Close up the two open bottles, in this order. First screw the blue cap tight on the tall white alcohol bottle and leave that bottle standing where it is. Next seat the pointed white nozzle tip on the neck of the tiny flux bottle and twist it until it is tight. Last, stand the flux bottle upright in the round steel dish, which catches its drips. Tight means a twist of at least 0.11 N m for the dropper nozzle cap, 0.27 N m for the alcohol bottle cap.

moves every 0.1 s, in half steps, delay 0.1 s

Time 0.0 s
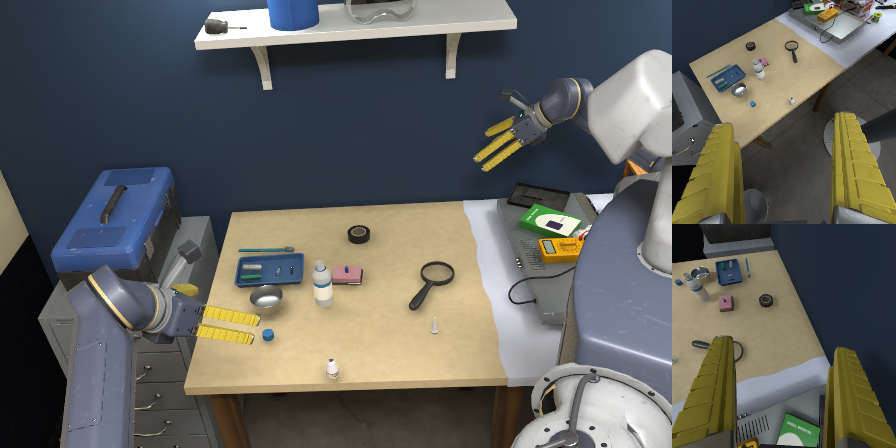C536 R574701595430566526538504593110e665683512 L439680442543567561582499443110e435660325

hold
Le497484497
Le493460490
Le490442488
Le492438488
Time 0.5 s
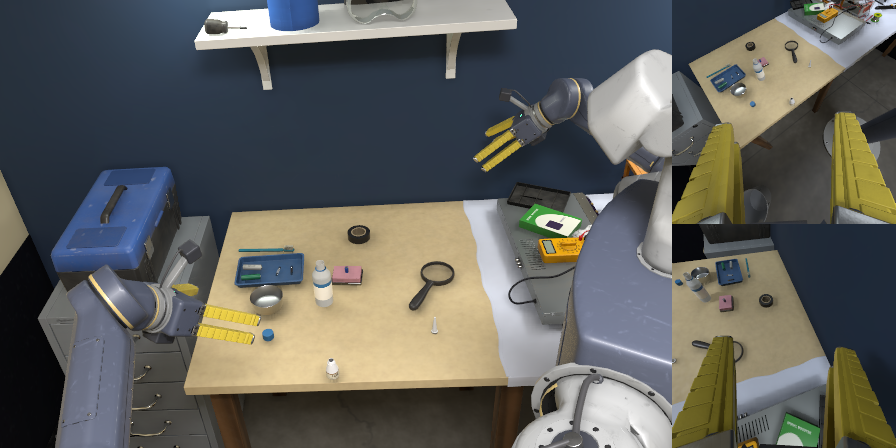C536 R574701595430566526538504593110e665683512 L439680442543567560582499443110e434656324

Le493438492
Le494438495
Le497438497
Le498438501
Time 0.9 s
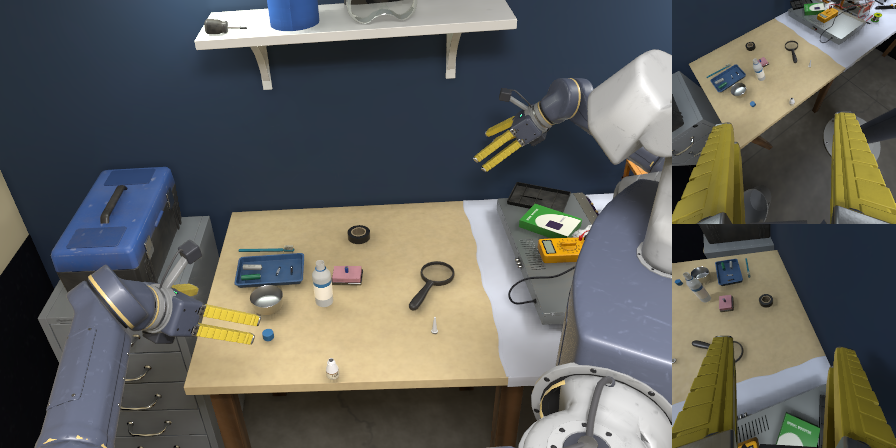C536 R574701595430566526538504593110e665683513 L439680442543567561582499443110e433643322

Le499438502
Le502438506
Le503440510
Le503442512
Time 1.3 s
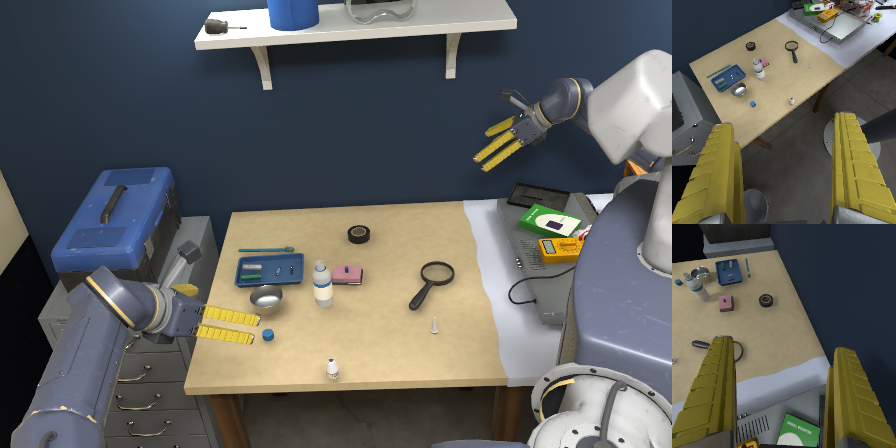C536 R574701595430566526538504593110e665683513 L439680442543567561582499443110e433630322

Le506442515
Le507442517
Le508444519
Le510446520
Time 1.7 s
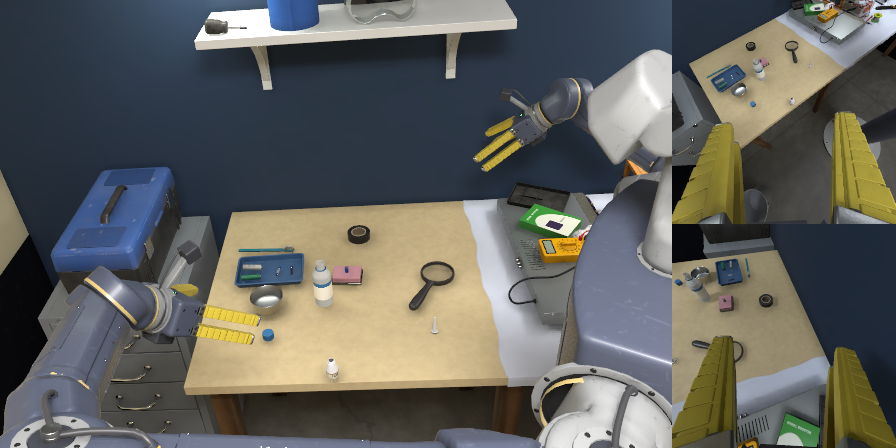C536 R574701595430566526538503593110e665683512 L439680442543567561582499443110e434618325

Le511448524
Le512448526
Le514450527
Le514452527
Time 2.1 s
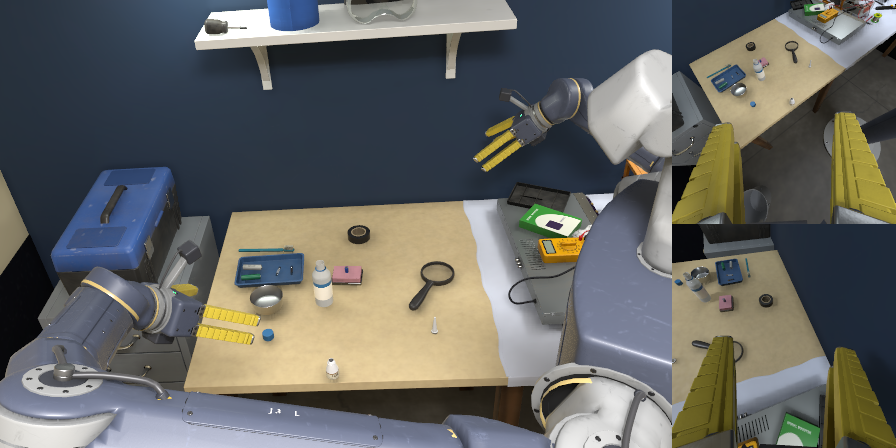C536 R574701595430566526538503593110e665683512 L439680442543567561582499443110e436607330

Le515454529
R498500499500500500460 L502502501500500500460e515458529
R485504492505494496460 L510510507502494499460e506482513
R469510480510488491460 L523522516504486501460e496512493
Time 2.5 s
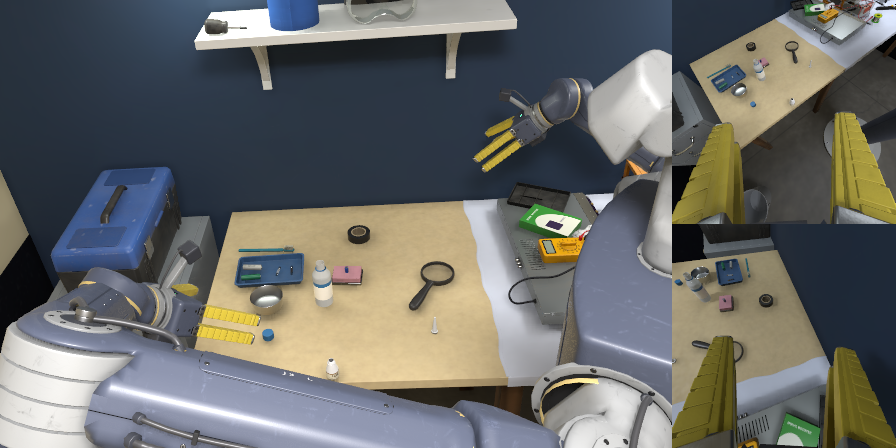C536 R573701595430566526537503593110e665683513 L439680442543567561582499443110e439598335

R439516462518478482500 L546542530509476502500e484542482
R416524447524468474500 L568558547513466500460e480560487
R408526443528464473460 L576564555516460499500
R413524444526466474460 L576562553520458498500
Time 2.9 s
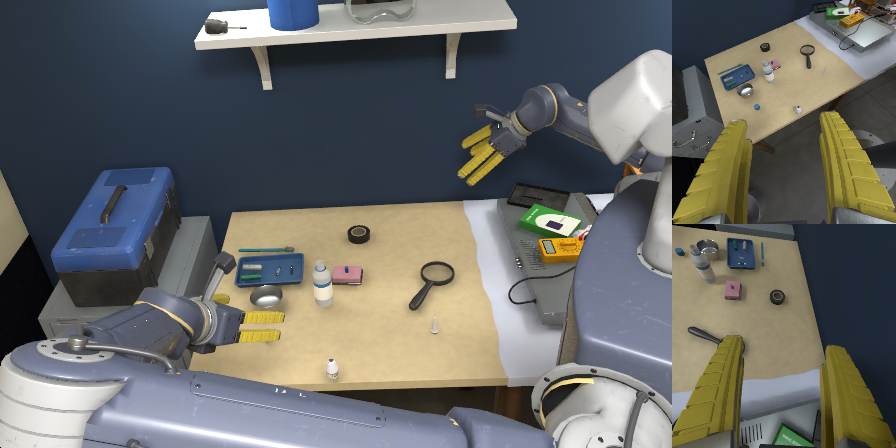C536 R559705586435573524519485597089e663679517 L450690449530563572592503460079e437604334

R425520451521470479460 L569554544518464499500
R436516460516472483467 L556546536516472499500
R444516464512476484500 L547536532515476500500
R446514466513476486500e460466533 L544536531514476498500
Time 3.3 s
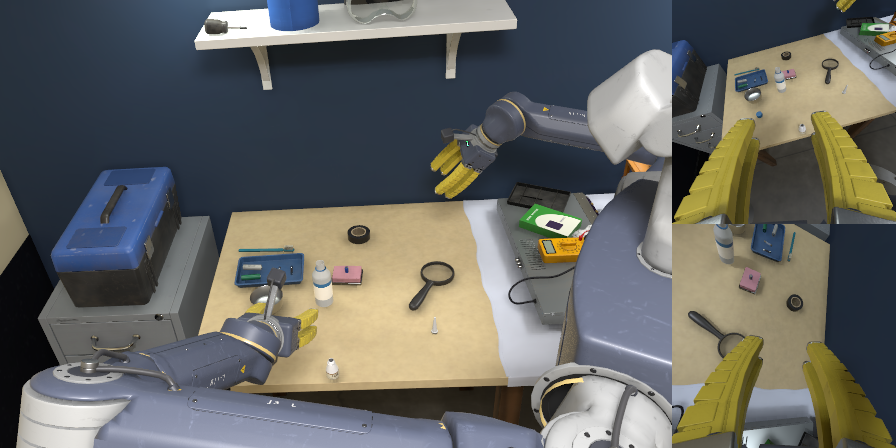C536 R544710577442579521495470595047e657668526 L463701458511553584598505483069e434619341

R449514467513476486500e455498524 L544536531514478498500
R449514467511476486500e449520517 L544536529514480498500
R446512466511476486500e444528516 L544536529514480498500
R446512466511476486500 L542536529514480498500
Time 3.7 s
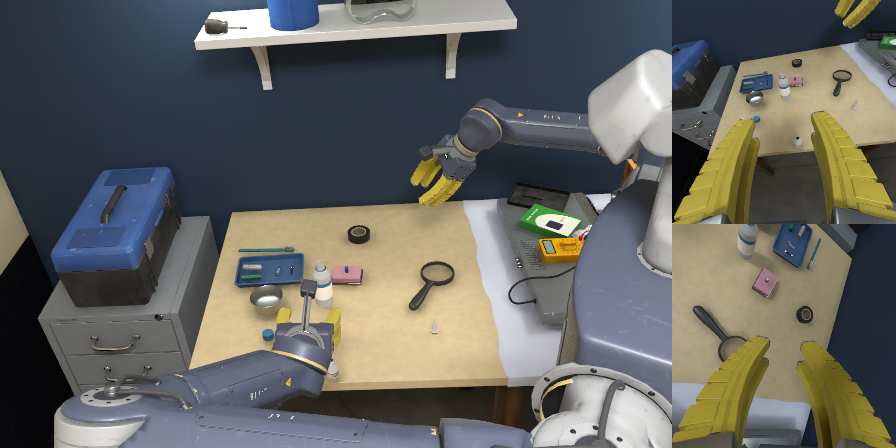C536 R533713570448583519475464590039e647666531 L472709464499545589600504499069e434635348

R441516463512474484500 L544538531514478498500
R429518456515468481500 L546544537516478497500
R418520449515462479500 L548550542518478497500
R406522442516456477500 L534552544514482498500
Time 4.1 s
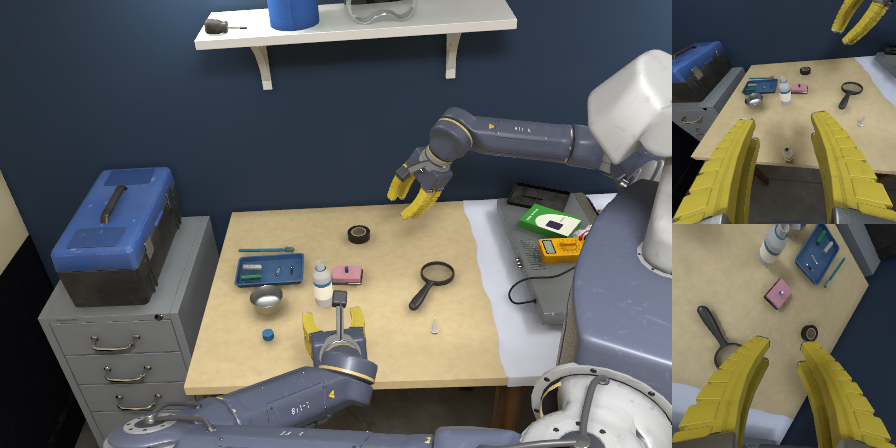C536 R519716562455587517452460578039e633672535 L482717472485536592599502515069e438657356

R398524436516450475500 L517552545508488500500
R395526433516448475500 L502540537504494501500
R400524435514450477500e370514496 L498528523
R400524435512450478500 L497512511
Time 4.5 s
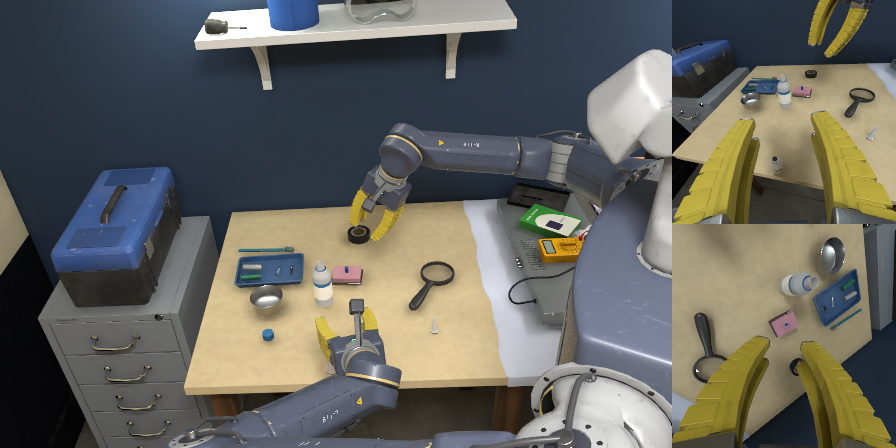C536 R498722549466593512421465550039e607677537 L485727480478531593597500523069e445676364

R395526433510446476500 L499506504
R392528431508444477500
R392528429508444477500e357470473
R392530431506444477500e358462464
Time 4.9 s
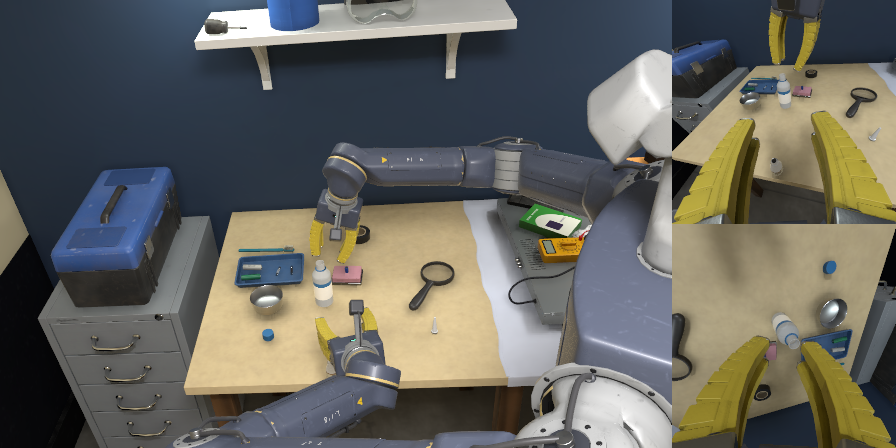C536 R478726537477597508405476518039e578677534 L485728481478531593597500523069e446677365

R393532433502444479500
R396536435501444481500
R397540434499444482500
R412544440500452485500
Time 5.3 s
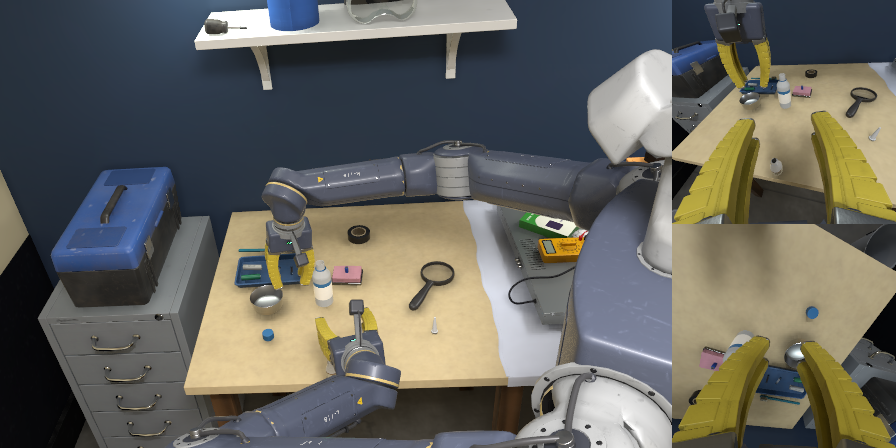C536 R453734521492600502404493472039e547670524 L485728481479531593597500523069e446677365

R430548452499462488500
R457556473498476494500
R477564486499488498500
R494558495500496500500
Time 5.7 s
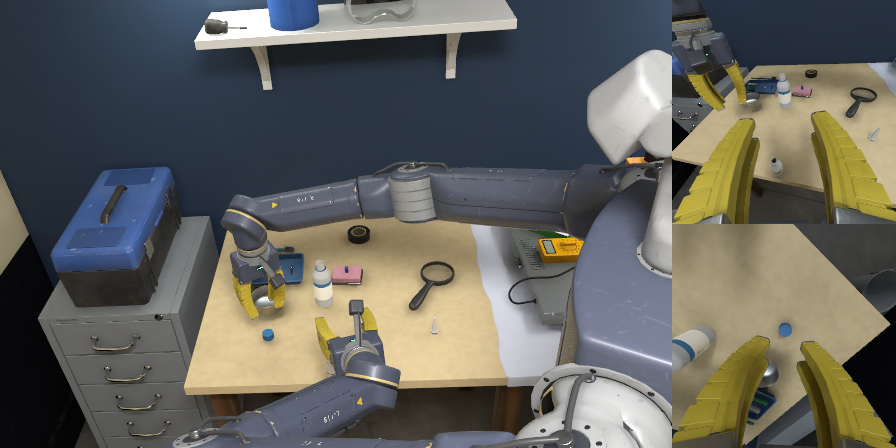C536 R439745513500600500414500450039e525669505 L485728481479531593597500523069e446677365

R499540498
R500520500
R501508502
hold
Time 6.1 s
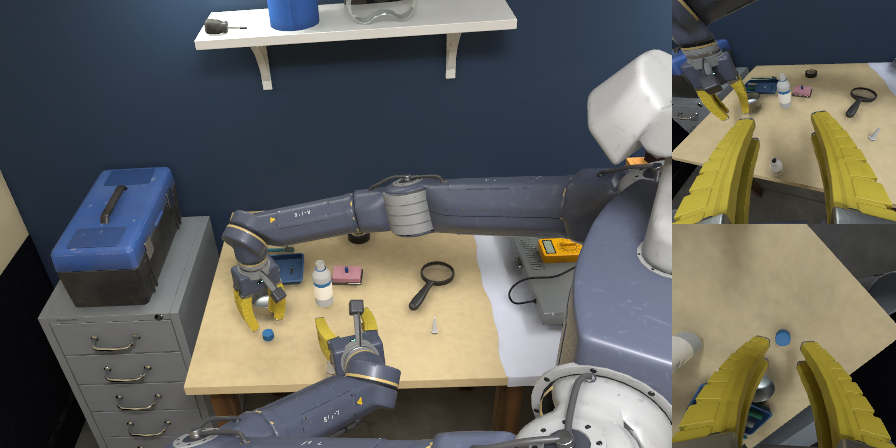C536 R439752513500600500414500449039e522673500 L485728481479531593597500523069e446677365

hold
hold
R502510499
R502522499
R501536498
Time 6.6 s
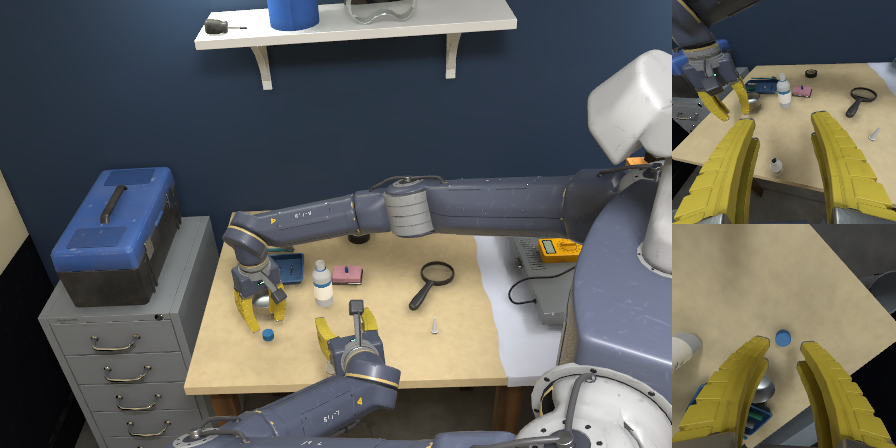C536 R439753513500600500414500449039e522674500 L485728481479531593597500522069e446677365

R501544498
R501544498
R500536500
R499526498
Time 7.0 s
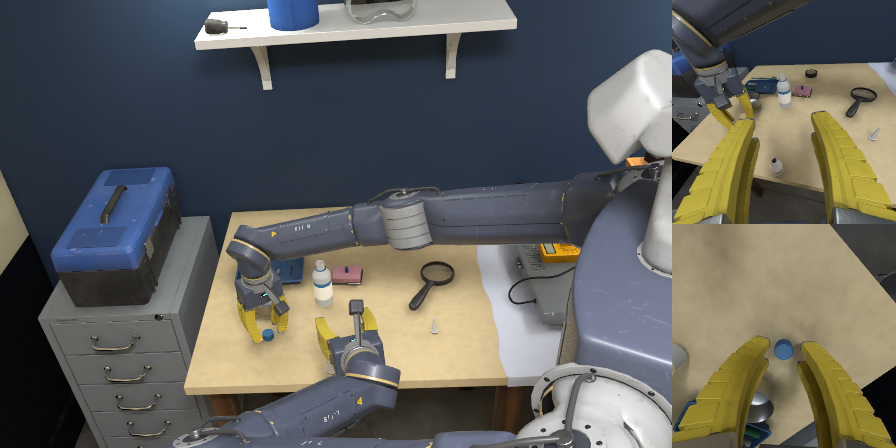C536 R439762513500600500414500449039e521678496 L485728481479531593597500523069e446677365

R500516500
hold
hold
R500500500500500500461
hold
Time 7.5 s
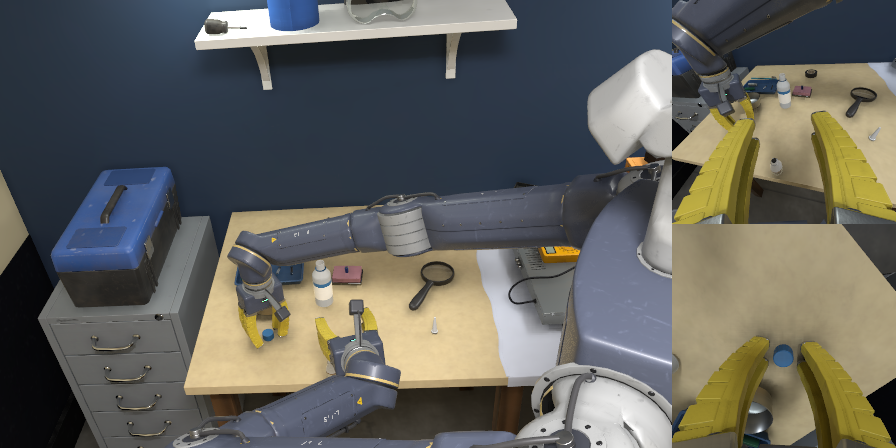C536 R439765512500600500414500449039e519679493 L485728481479531593597500522069e446677365

hold
hold
hold
hold
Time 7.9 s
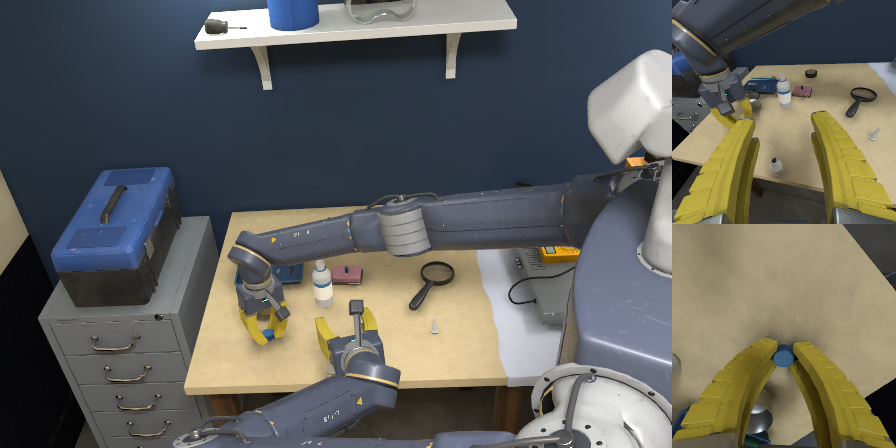C536 R440765512500600500414500449012e519679493 L485728481479531593597500522069e446677365

hold
hold
hold
hold
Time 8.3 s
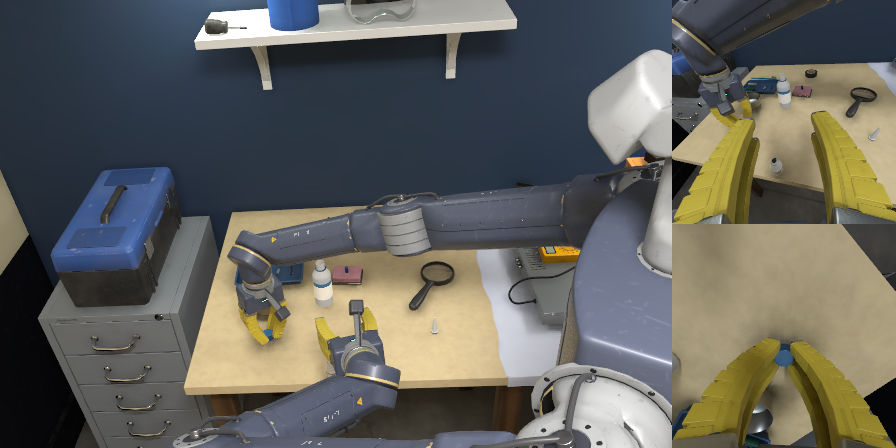C536 R439765512500600500414500449010e519679493 L485728481479531593597500522069e446677365

R500488500
R502472501
R509444510500502500500e526484547 L497504511
R518422518500504500500 L493510525
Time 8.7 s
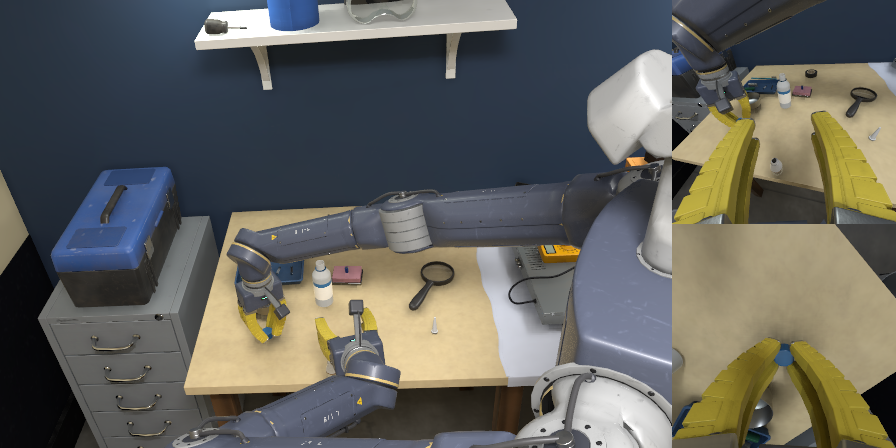C536 R440762512500600500414500449010e521678496 L485728481479531593597500522069e446677365

R532404530500508500500 L489520547
R542398538498510499500 L486528565
R550402544498510499500 L483532578
R554412549498510499500 L480534581
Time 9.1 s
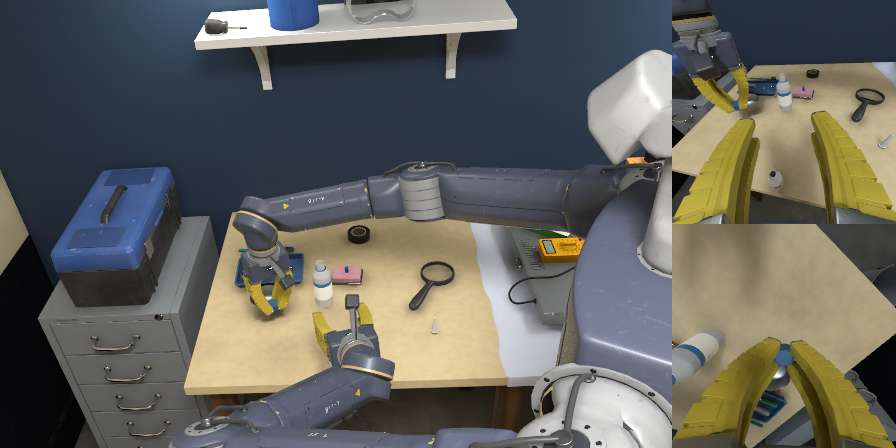C536 R446743518499600501412500453010e531670511 L483732490479531593597500522069e449678372

R565430558498512499500e564468563 L480536581
R575450570498514499500e573478558 L480536583
R580470573499512498500e576484553 L480536587
R573482566499512498500e569488544 L478538590
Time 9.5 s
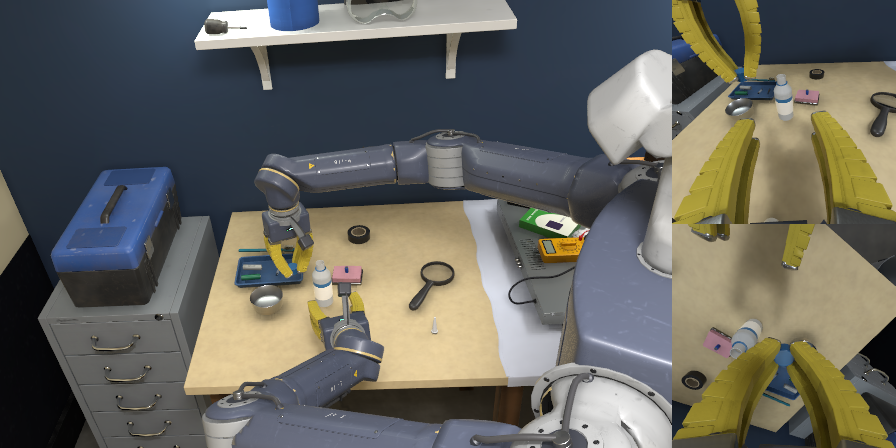C536 R459728529499600500408499461010e545663525 L479739507479531593597500522069e457681384

R551494546 L478538588
R529500527500504500500 L479536585
R511502509 L481532578
L485528569
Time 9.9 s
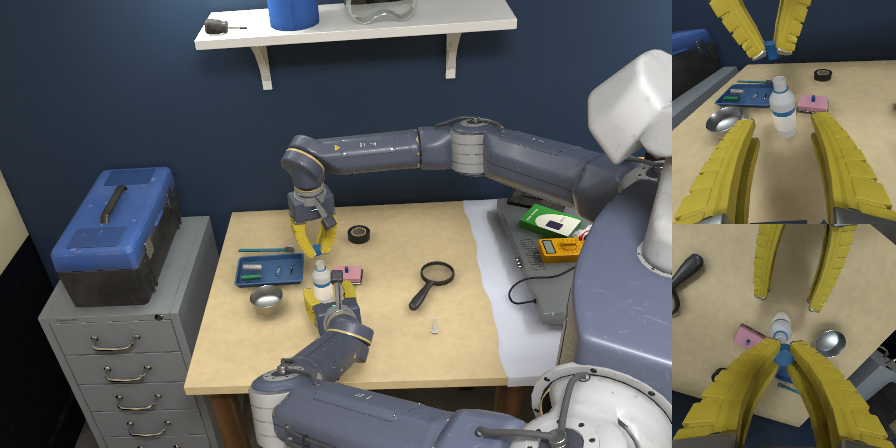C536 R471726540500600500406500466010e557661532 L474747526479531593598500522069e471686398

R500500500 L487522556
L490516543
L493512527
L494508516500498500460
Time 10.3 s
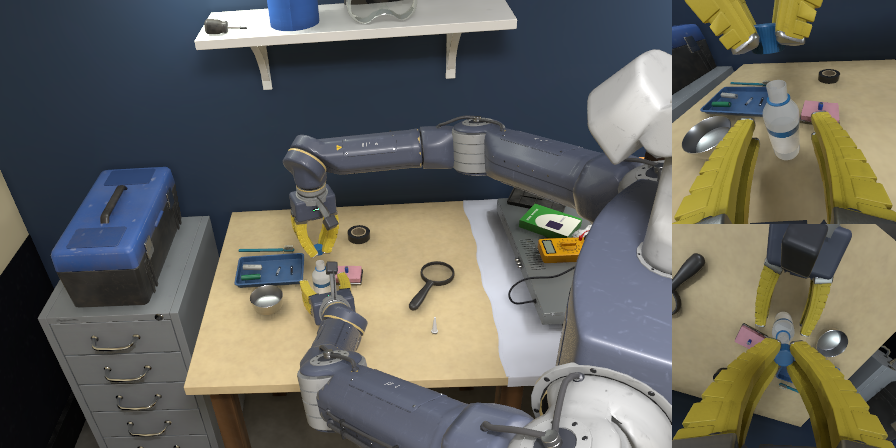C536 R471726540500600500406500467010e557661532 L472752539479531593598500522069e487691409

L498504507500500500460
L499500502500500500460
L498500501
hold
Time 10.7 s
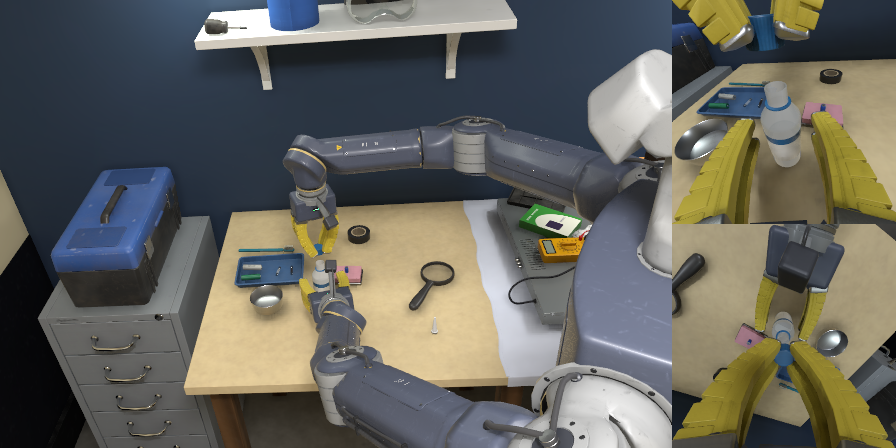C536 R471726540500600500406500467010e557661532 L471753541479531593597500522069e491692411

L502500499500500500460
L502500499500500500460
L500500500500500500460
L500502500500500500490
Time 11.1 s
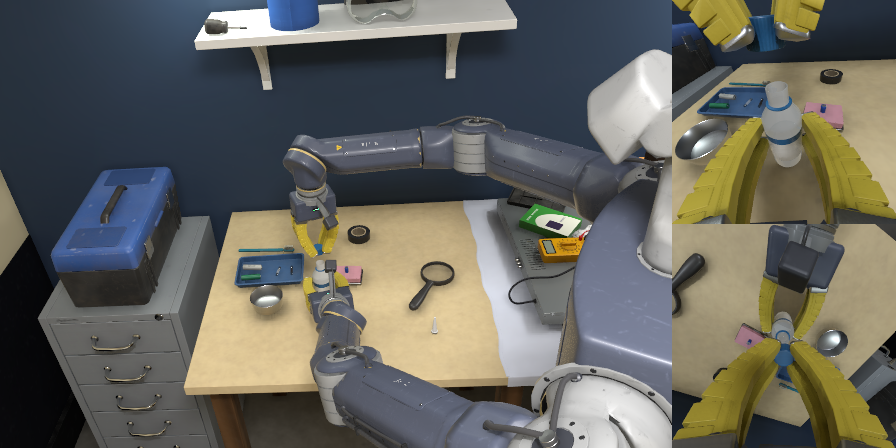C536 R471726540500600500406500467009e557661532 L471753541479531593597500522041e491692411

L500502500500500500490
L500502500500500500490
L500502500500500500490
hold
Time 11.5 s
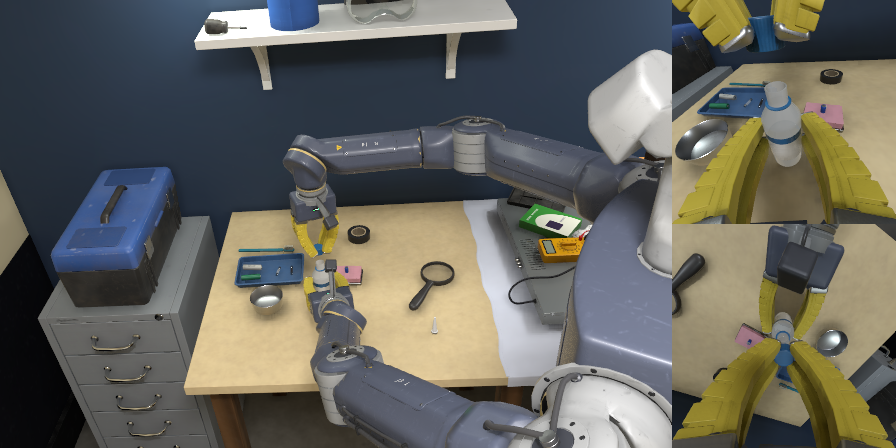C536 R471726540500600500406500467009e557661532 L471753541479531593597500522040e491692411

hold
hold
hold
R500510500
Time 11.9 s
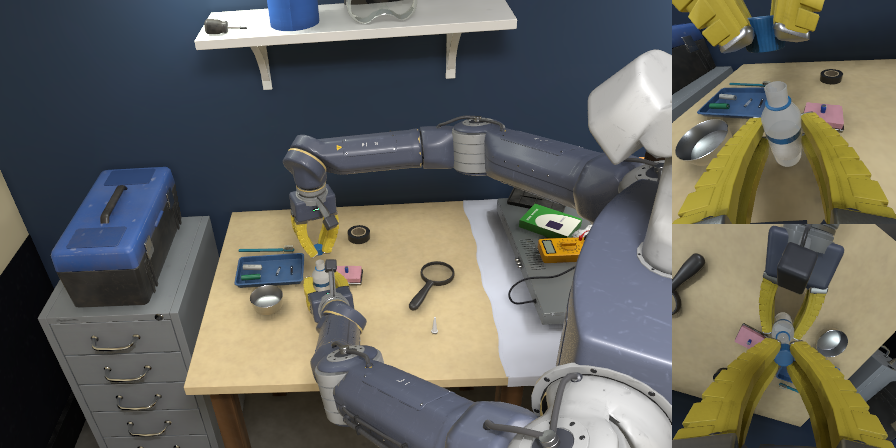C536 R471726540500600500406500467009e557661532 L471753541479531593597501522040e492692411

R501522502
R499536502
R498542501
R500538500
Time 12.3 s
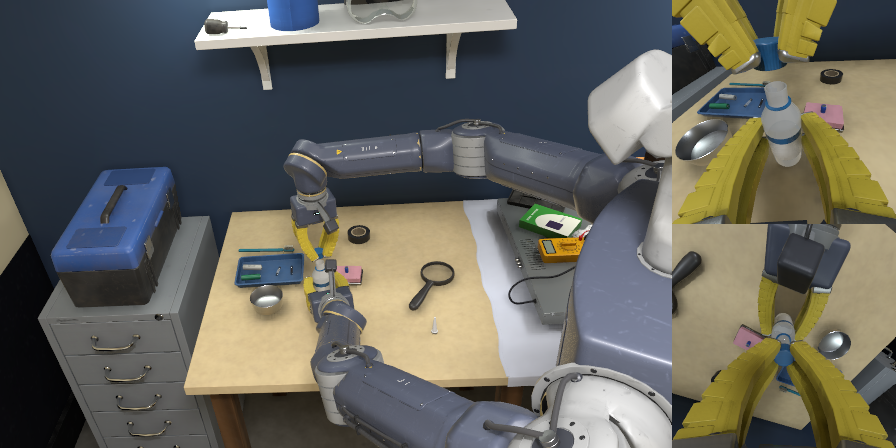C536 R471730540500600500406500467009e557664531 L471753541479531593597501522040e492692411

R501526502
R501520502
R500522500
hold
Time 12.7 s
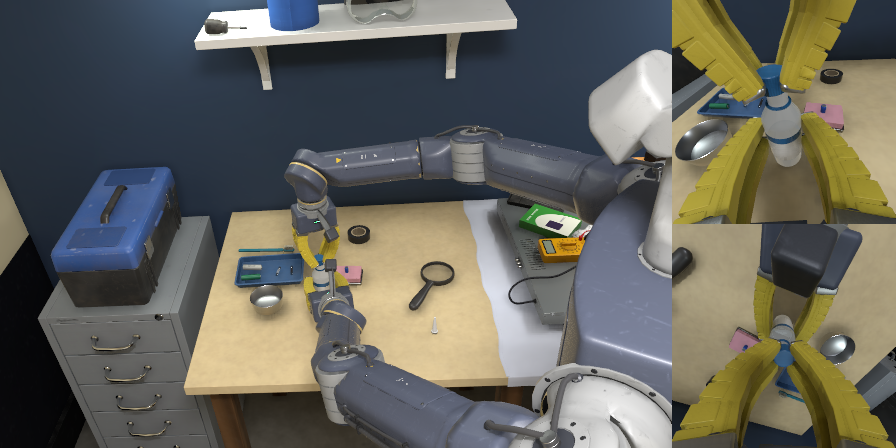C536 R471735540499600500406500467010e556666530 L471753541479532592597500522040e492692412

R502518501
hold
hold
R502508501
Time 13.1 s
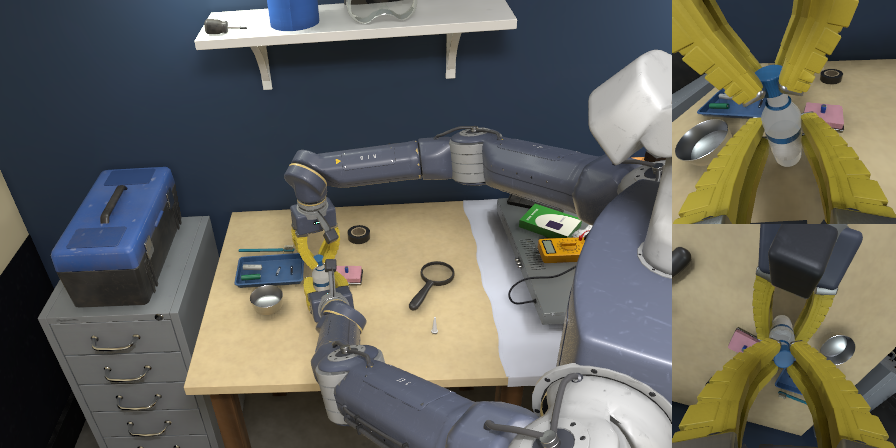C536 R471735540499600500406500467010e556666530 L471753541479531592597500522040e492692412

R502500501
R503496503
R503494503
hold
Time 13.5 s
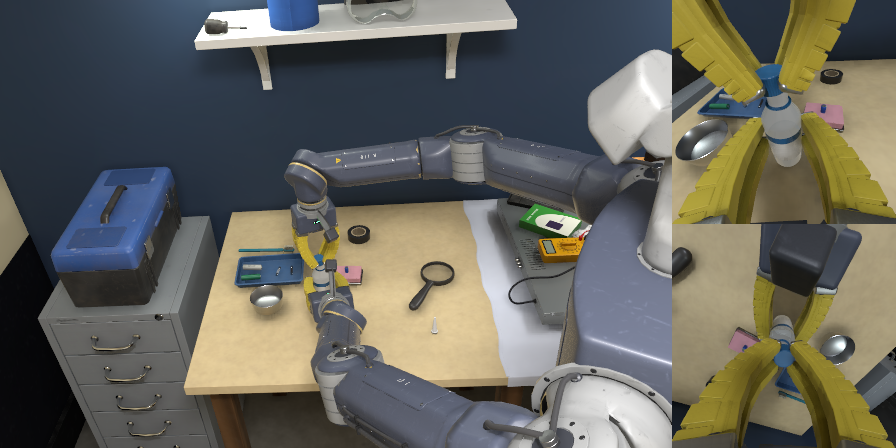C536 R471734540499600500406500467010e556666530 L471753541478531593597501522040e492692411

R500496500
R500498500
hold
hold
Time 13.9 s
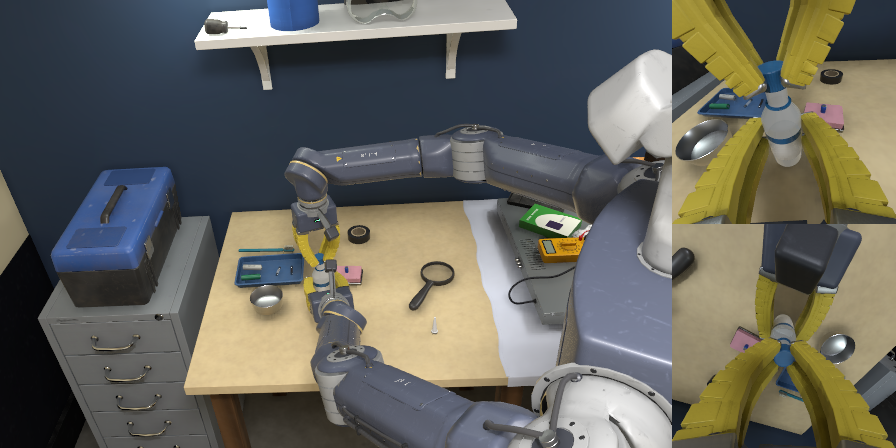C536 R471734540500600500406500467010e556665530 L471753541478531593597501522040e492692411

hold
R501502502
R501506502
R501508502
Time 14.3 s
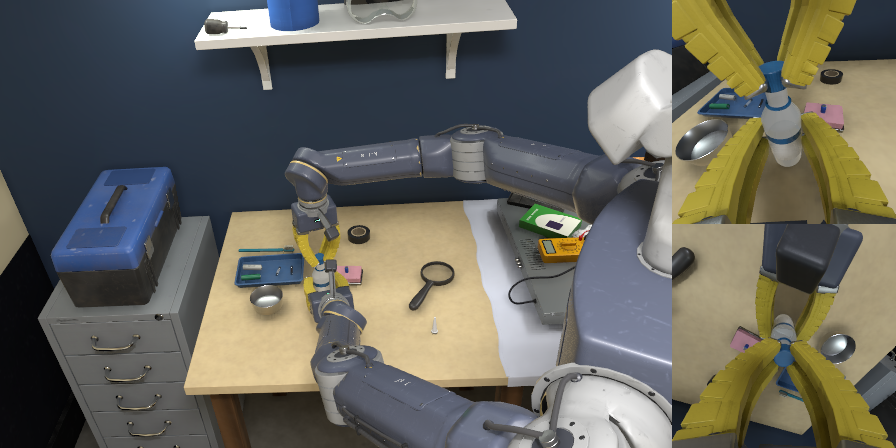C536 R471734541500600500406500467010e556665530 L471753541478531593597501522040e492692411

R500512500
R500514500
R500512500
R500506500
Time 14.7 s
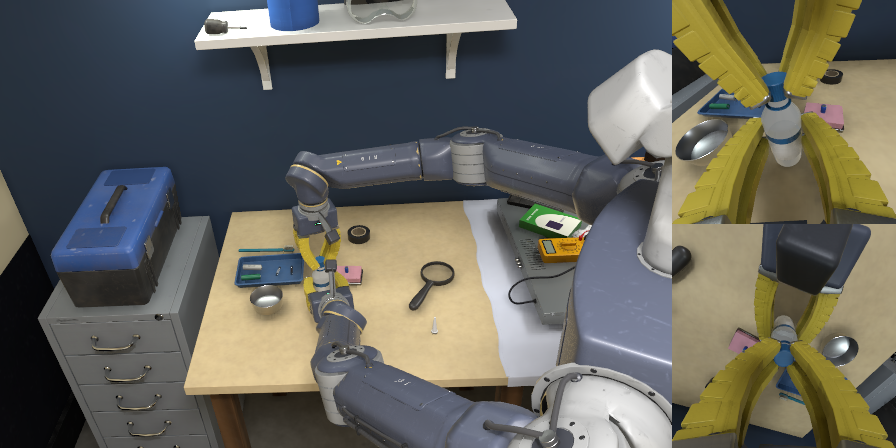C536 R471737541500600500406500467010e556666530 L471753541478531593597501522040e492692411

hold
hold
R501504502499526498500e498512494
R501504502499554498500
